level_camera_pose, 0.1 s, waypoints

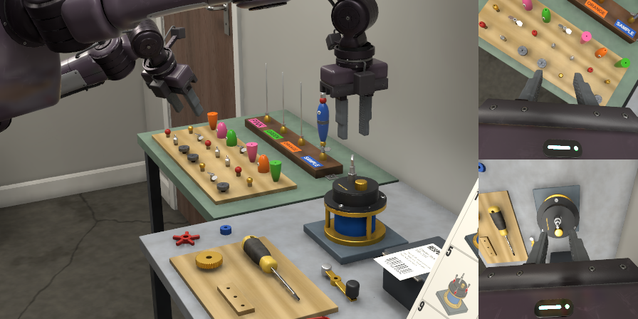R 187 476 1349, 0 100 0, 92 0 39, 33. L -133 529 1685, 35 85 39, 77 -3 -63, 49. Base. Camera 693, -1 36 93, 100 4 0
R547619587500600500592500539033 L467632671535585539577497437049 B500500500

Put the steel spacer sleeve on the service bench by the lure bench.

R546626587500600500593500537032 L467632671534585539578498437049 B500499501
